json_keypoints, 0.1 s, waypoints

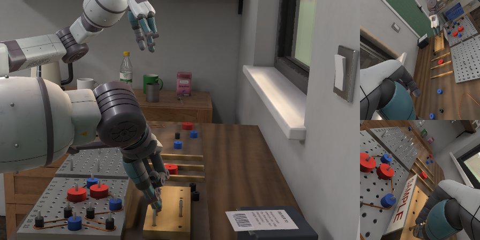R 735 -382 62, 32 5 -95, 12 99 9, 0, tips 21 47 154, 24 70 155, 9 54 93. L 665 271 299, 19 6 -98, -45 89 -4, 33, tips 21 -21 153, 22 -95 155, 8 -54 93. Camera 770 -1279 463, 1 97 -25, 100 0 4
{"right": {"points": [697.1, -387.7, 175.5, 733.7, -392.0, 60.9, 736.1, -372.2, 62.7], "thumb": [21.1, 47.3, 153.9], "index": [24.5, 69.9, 155.5], "middle": [9.0, 54.2, 92.7]}, "left": {"points": [641.7, 263.9, 416.9, 653.0, 294.7, 298.5, 676.9, 247.4, 300.4], "thumb": [21.4, -20.9, 153.5], "index": [21.7, -94.6, 154.8], "middle": [8.2, -54.2, 93.0]}}

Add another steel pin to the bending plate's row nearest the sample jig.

{"right": {"points": [697.1, -387.9, 181.7, 733.7, -392.2, 67.1, 736.1, -372.4, 68.9], "thumb": [22.1, 54.2, 151.1], "index": [25.4, 62.7, 152.8], "middle": [9.0, 54.3, 87.4]}, "left": {"points": [641.2, 263.6, 416.6, 652.1, 294.3, 298.1, 676.7, 247.5, 300.0], "thumb": [21.5, -21.2, 153.5], "index": [21.5, -94.6, 154.8], "middle": [8.2, -53.7, 93.2]}}
